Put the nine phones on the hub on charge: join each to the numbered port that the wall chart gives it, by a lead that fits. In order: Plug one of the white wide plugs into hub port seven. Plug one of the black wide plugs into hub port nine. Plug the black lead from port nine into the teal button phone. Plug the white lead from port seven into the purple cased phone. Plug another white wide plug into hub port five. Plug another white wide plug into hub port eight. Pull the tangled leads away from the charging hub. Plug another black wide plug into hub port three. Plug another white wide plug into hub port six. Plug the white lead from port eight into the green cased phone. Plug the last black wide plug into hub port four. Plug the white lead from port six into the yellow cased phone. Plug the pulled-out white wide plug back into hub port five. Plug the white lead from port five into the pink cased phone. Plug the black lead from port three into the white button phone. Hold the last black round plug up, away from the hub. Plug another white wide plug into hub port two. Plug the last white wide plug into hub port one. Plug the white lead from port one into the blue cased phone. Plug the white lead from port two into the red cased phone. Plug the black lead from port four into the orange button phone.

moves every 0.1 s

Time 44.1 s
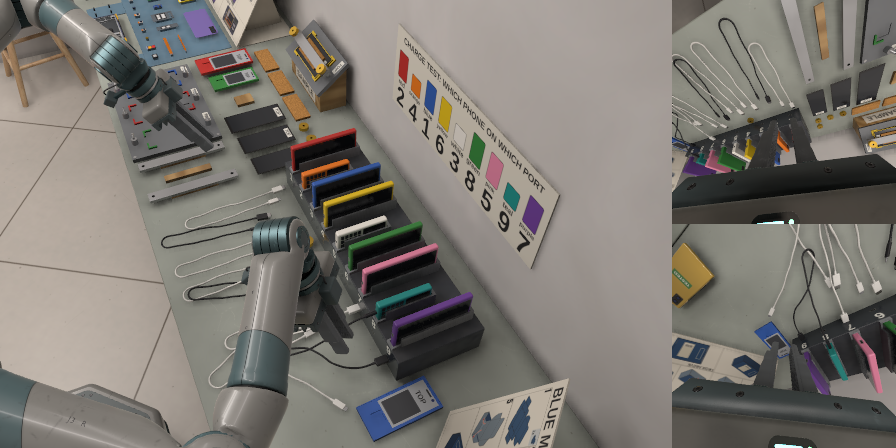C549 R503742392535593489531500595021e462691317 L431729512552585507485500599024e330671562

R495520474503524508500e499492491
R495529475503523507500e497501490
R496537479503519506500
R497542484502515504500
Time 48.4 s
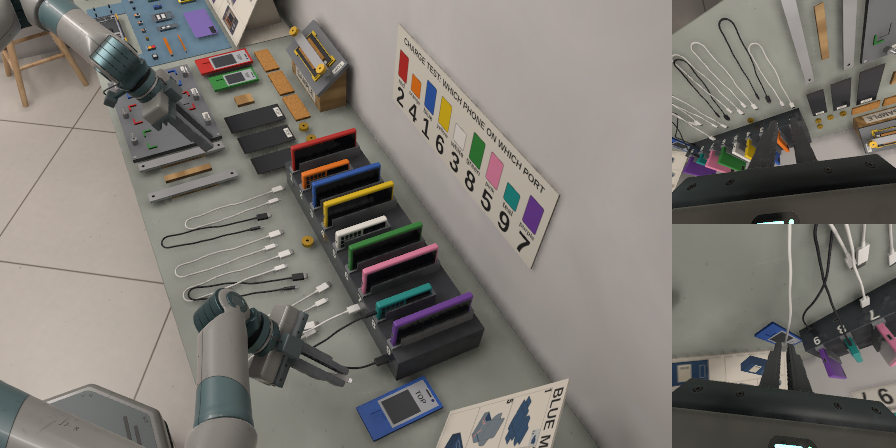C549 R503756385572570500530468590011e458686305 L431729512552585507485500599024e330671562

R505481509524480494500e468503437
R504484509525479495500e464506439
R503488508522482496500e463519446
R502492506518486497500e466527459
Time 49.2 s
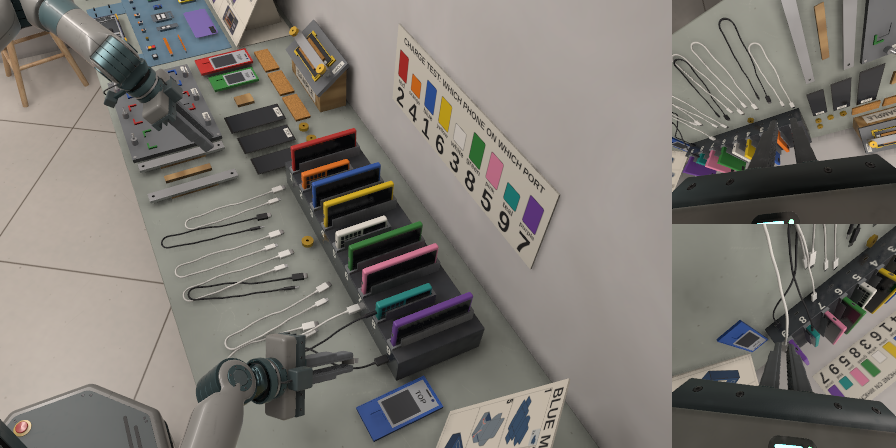C549 R505750390568555549501434575011e439696277 L431729512552585507485500599024e330670562

R503495507519486501500e477515481
R504495509524482502500e477515482
R505495510528480504500e482513487
R505495509528481505500
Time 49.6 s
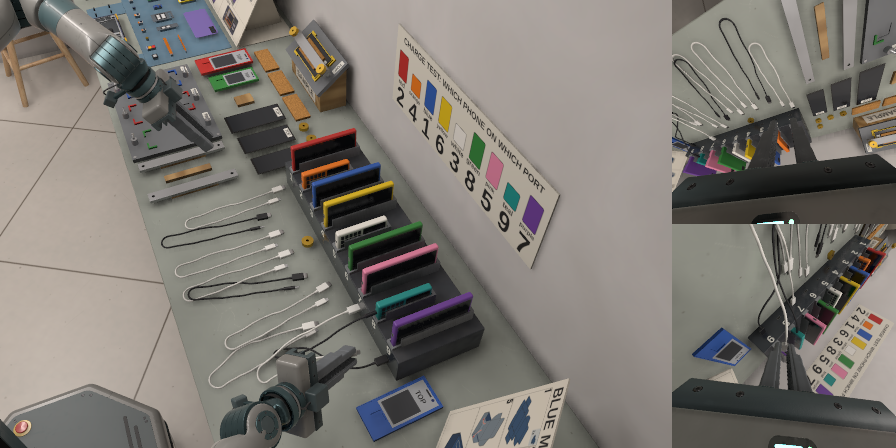C549 R506749393554541573490417554011e432700271 L431729512552585507485500599024e330670562

R507494508527483505500
R507495507525486506500
R507497506524488507500
R506501506522490508500
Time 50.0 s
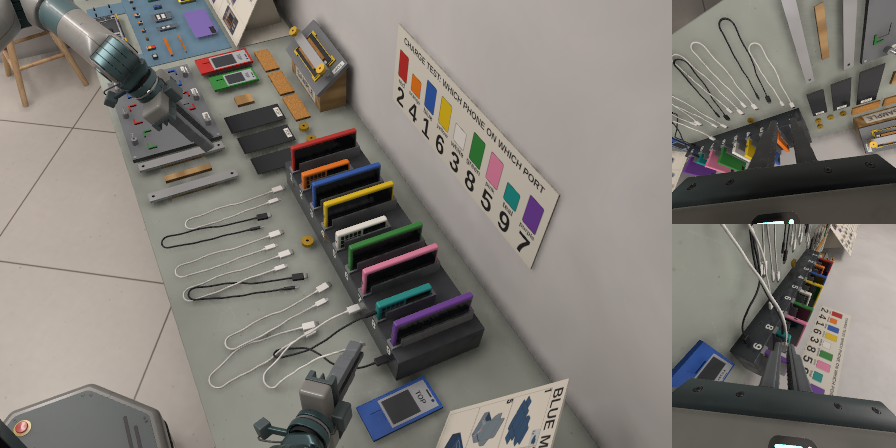C549 R509749395538521590490404526011e435698273 L431729512552585508485500599024e330670562

R509506507522493508500e517515526
R513510508521497508500
R518510509517499507500
R521508509512500505500
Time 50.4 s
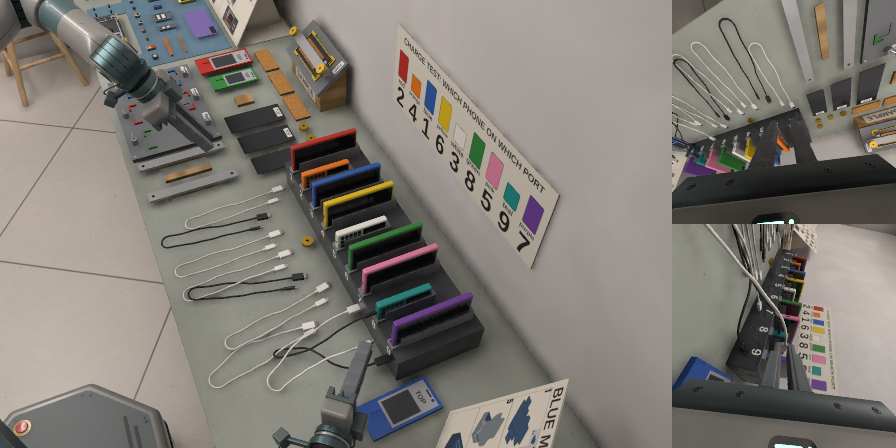C549 R514752398533503594498400504011e440704282 L431729512552585508485500599024e330670562

R519504509
R515501507
hold
hold
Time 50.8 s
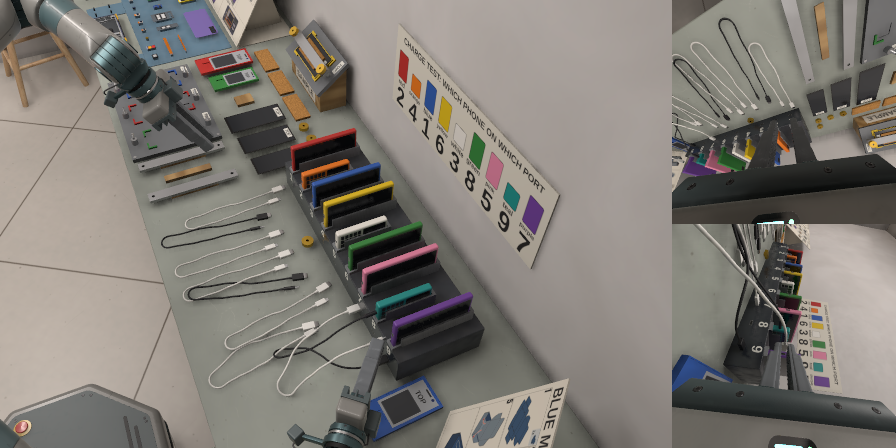C549 R519753400533500594500400500011e443707288 L431729512552585508485500599024e330670562

hold
R500499500
hold
hold
R500498501
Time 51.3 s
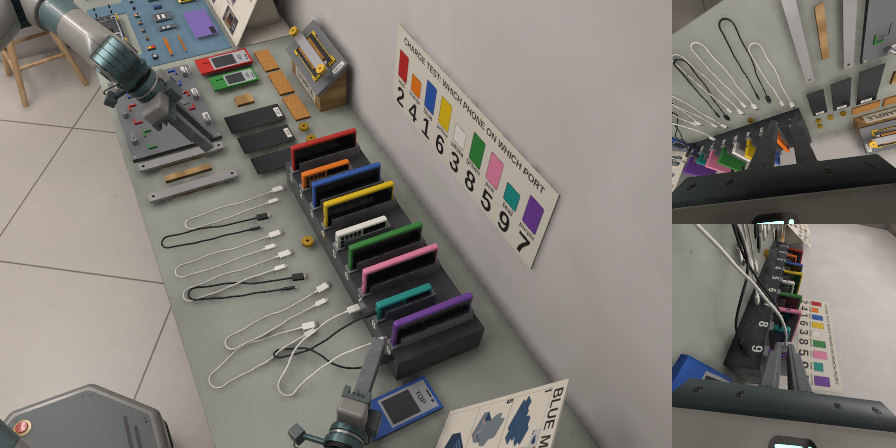C549 R519753400533500594500400500011e443707288 L431729512552585508485500599024e330670562

R502498501501500501500
R504498502
R505498502
R505498502
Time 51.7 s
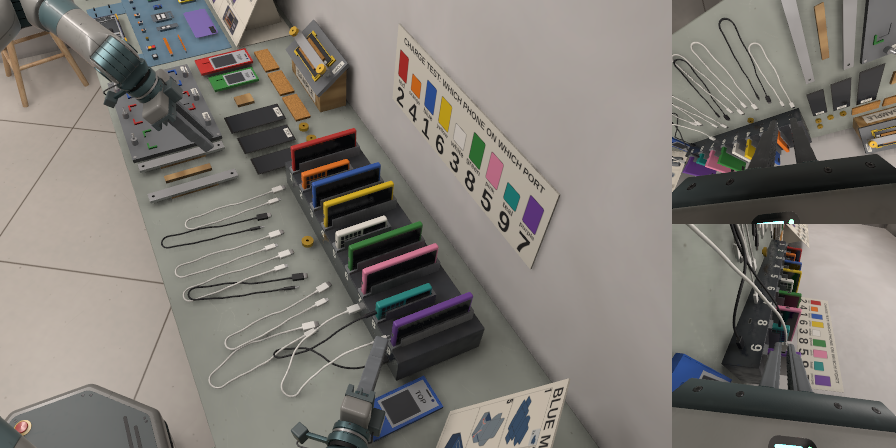C549 R521753401533500594501400499011e444707289 L431729512552585508485500599024e330670562

R504499502
R504499502
R504499503
R505498503
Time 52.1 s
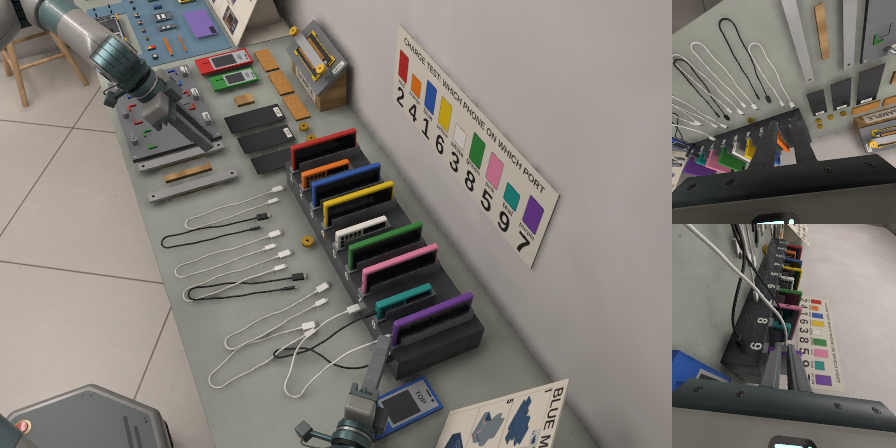C549 R522753401533500595501400499011e445708291 L431729512552585508485500599024e330670562

R506498503
R508498503
R510498503
R510498503
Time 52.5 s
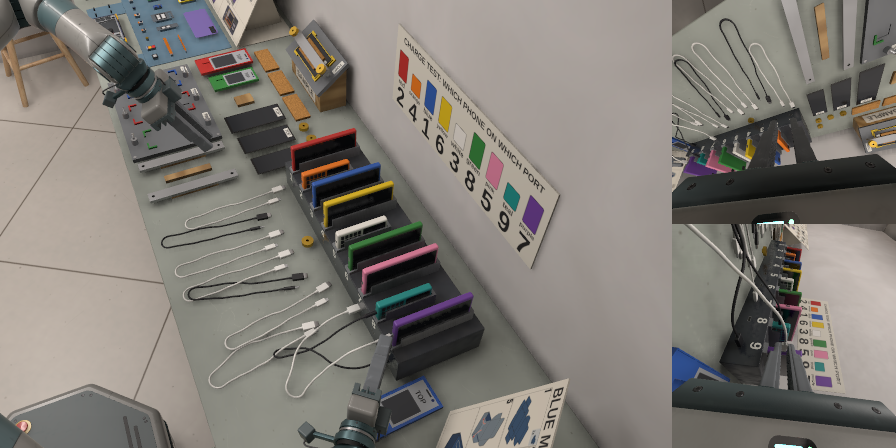C549 R523753401531500595501400499011e446707292 L430729512552585508485500599024e330670562

R510498503
hold
hold
hold
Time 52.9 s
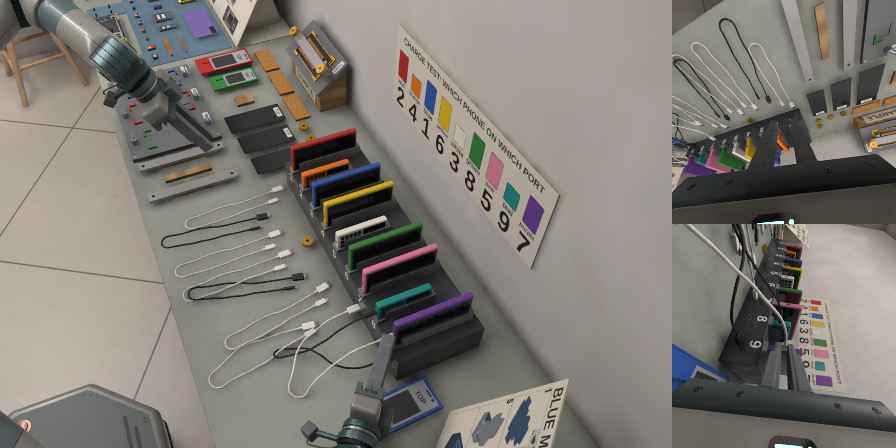C549 R524753402531500595501400499011e446707293 L431729512552585508485500599024e330671562

hold
L501500499
R502498501 L505501493500500501500
R499498500500502500511 L510502485500499502500
R498499500 L517503474500499504500
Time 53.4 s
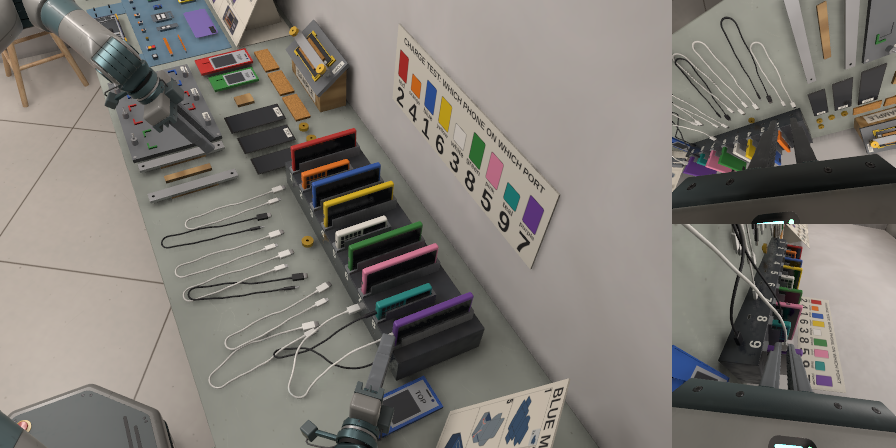C549 R524753402532500595501400500011e446707293 L432730510552585508485500599024e333671561

R498499498 L522503466499499505500
R496498491 L527504458499499506500e564495480
R493498483499501499500 L531505452499498507500
R491497479495503496500 L534506448499498508500
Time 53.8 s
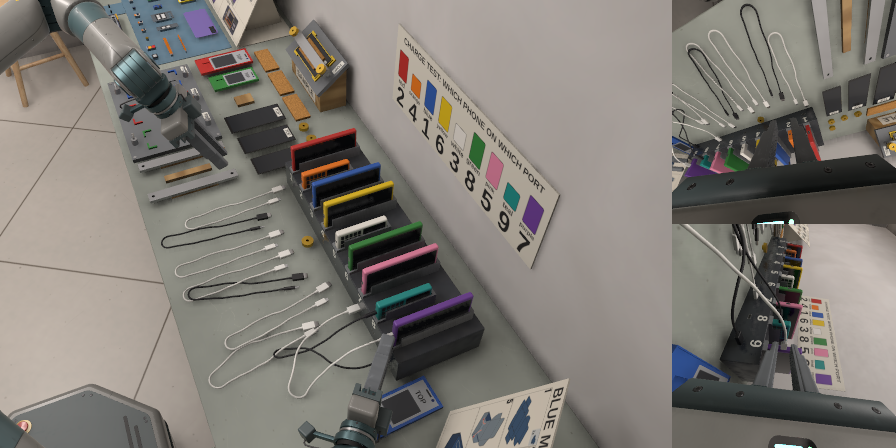C549 R523752400533500594500400500022e445707290 L441731498546589507483500599024e352669556

R492497479489506493500 L535508446499498508500
R493496483485507490500 L536509446498498508500
R493496486482507489500 L535510446498498508500
R493496489480506488500 L536510446498498508500
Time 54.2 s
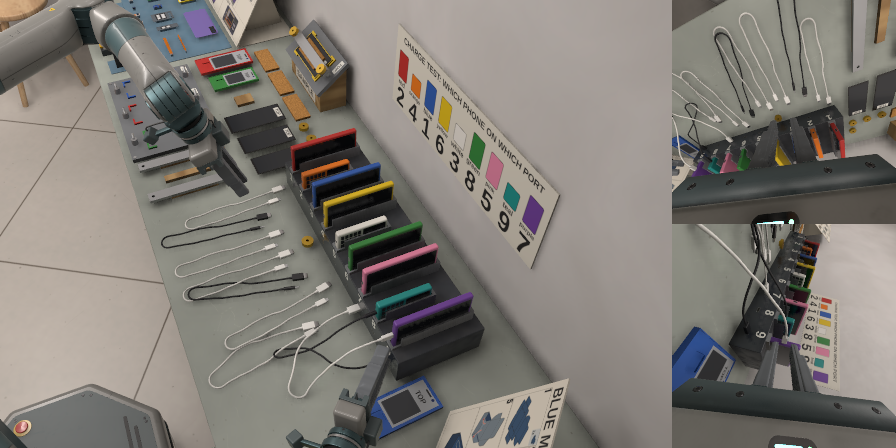C549 R521752394540510591492401515022e440703281 L453735480536593507481500598024e376670543

R494495490479506488500 L535511446498498508500
R495494490477505488500 L536512446498498508500
R495494490475504487500 L535513447498498508500
R495493491472502487500 L535515447498498507500
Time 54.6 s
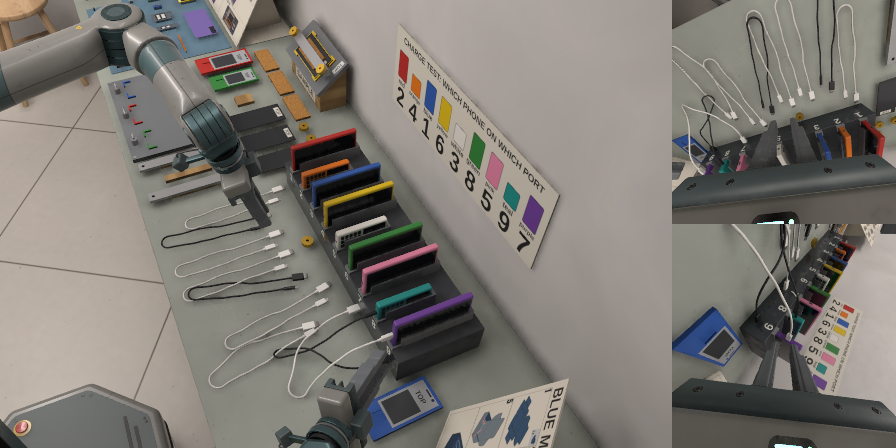C549 R520751390548526584480410540022e436699275 L465739462526596506479500598024e395671525

R495493491470500487503e504473494 L535517448498498507500
R494490491467497487500e508469498 L534520449498498507500
R491490490465495488500e510467501 L534522450498498507500
R488488490465493490500 L532525452498498506500
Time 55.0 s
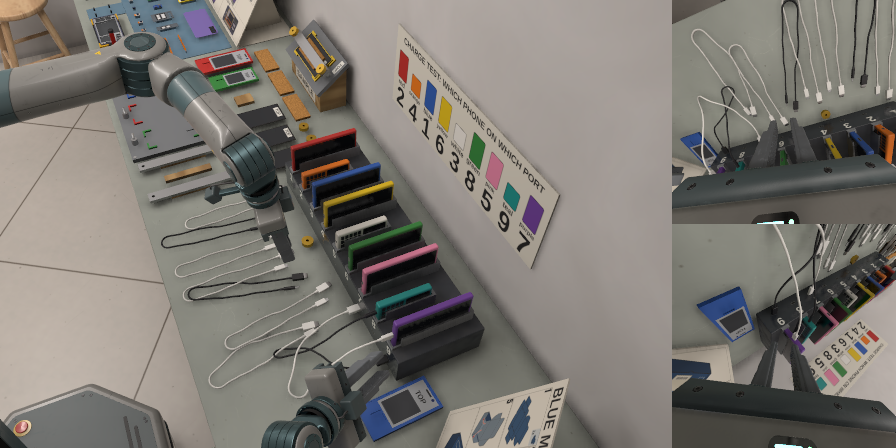C549 R519748387553547571467434568025e437690273 L477746445517599504476500597024e408675505

R485487488466491491500 L529527456498498505500
R484486486468490494500 L524530463498498504500
R482486485471490496500 L520531470499499503500
R482486486474490497500 L515530478499499502500
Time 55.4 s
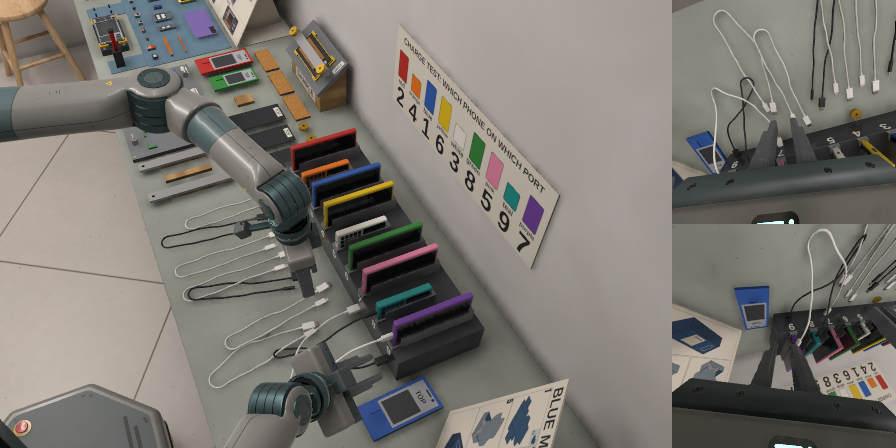C549 R515744382551566555455466583025e439679273 L486755431510599503474500597024e416681486

R481486486476490499500 L510529485
R481485486477489500500 L506525492500500500500
R479484485478489501500 L502520497500500500500
R476483483481489501500 L500512499
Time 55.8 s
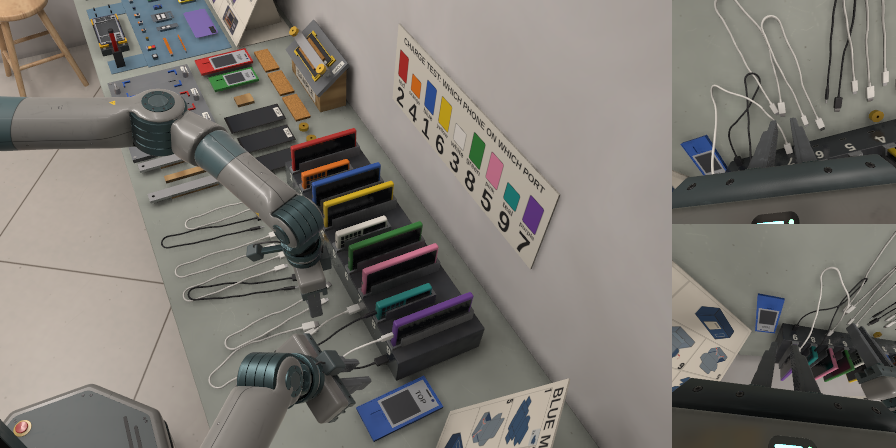C549 R509740377546578542445489583025e440673274 L489764427508600502474500596024e417687478

R474481481484491502500 L499505501
R473480479489494502500
R472480480
R474482482
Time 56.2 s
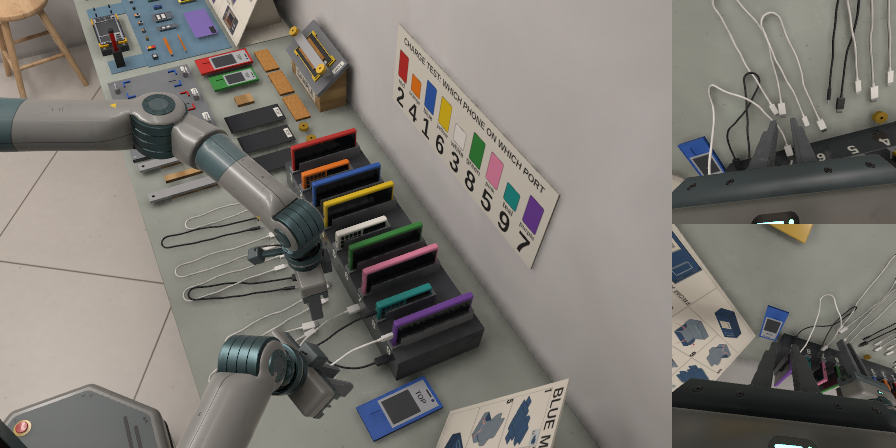C549 R500734371542584533438500579025e437669271 L489766427508600502474500596024e417687478

R478485485
R486490491
hold
R497498499
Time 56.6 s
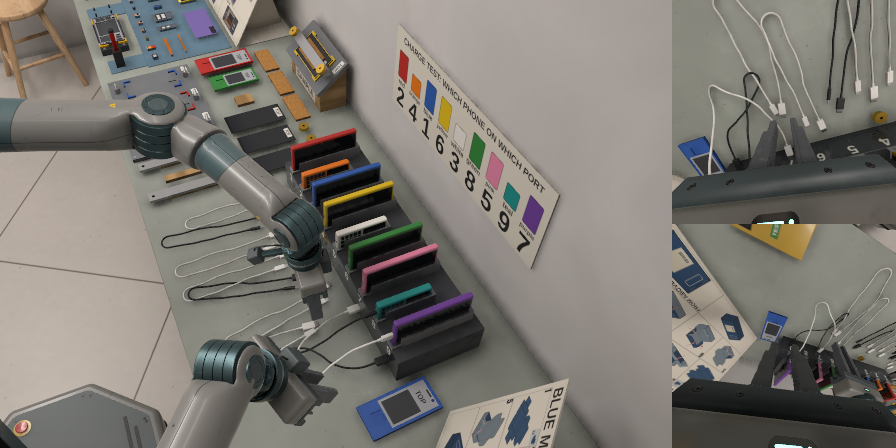C549 R495730367542585533438500578025e433668267 L489766427508600502474500596024e417688478

hold
hold
hold
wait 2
R498499502
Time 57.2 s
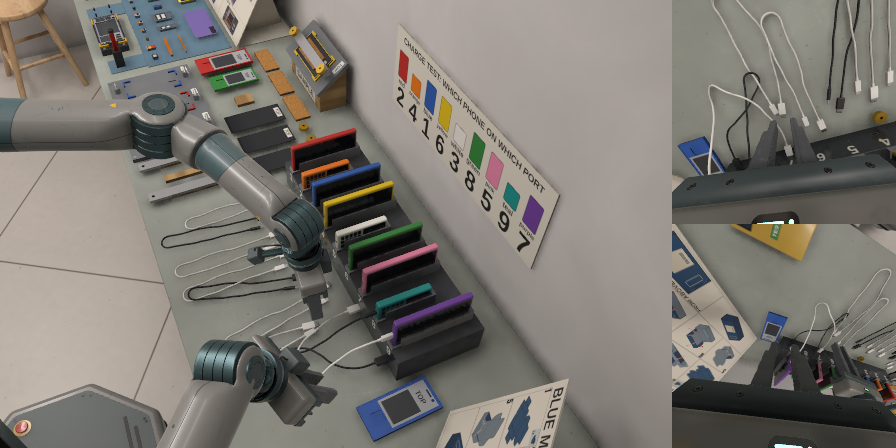C549 R495730366541585533438500578025e433668266 L489766427508600502474500596024e417688478

L498499501
hold
hold
hold
L495502500502500493490
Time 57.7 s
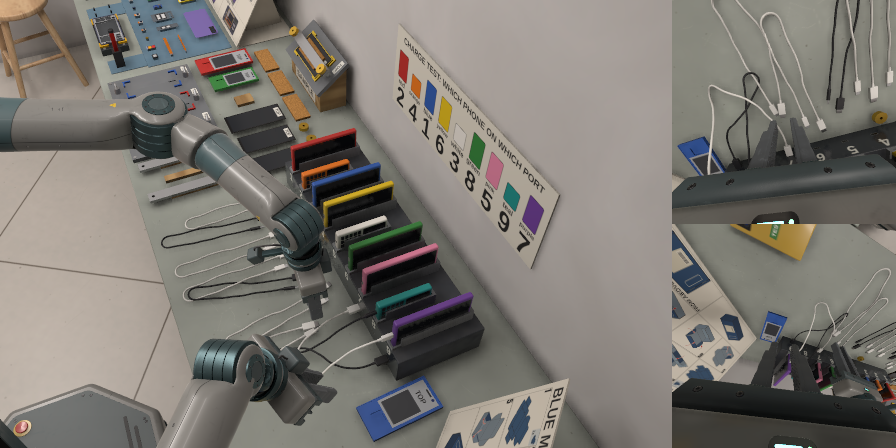C549 R495730367541585533438500578025e433668267 L489766427508600502474500596024e417688478

L491505499504500485500
L487508497506501479500
R498498501 L485510496506501478500
L484513495506501478500
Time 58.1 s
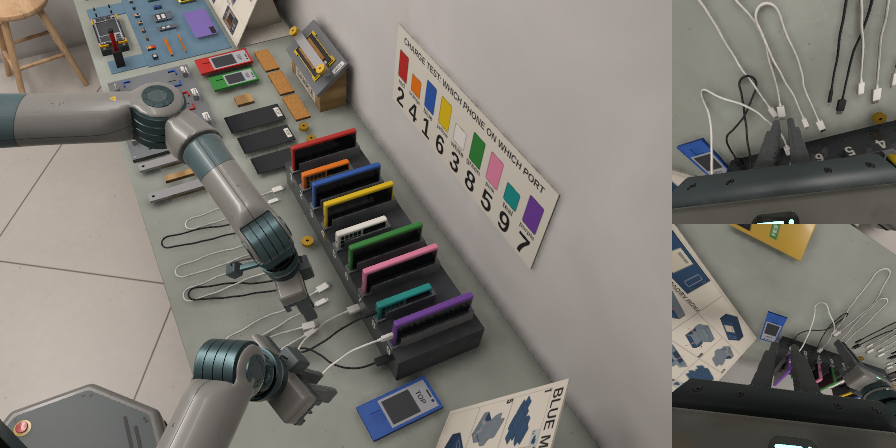C549 R495730367541585533438500578025e433668267 L486768426527596508474499597014e415688486

L485516495505501478500
L487518495504501481500
L490518496503501485500
L493516497502501490500
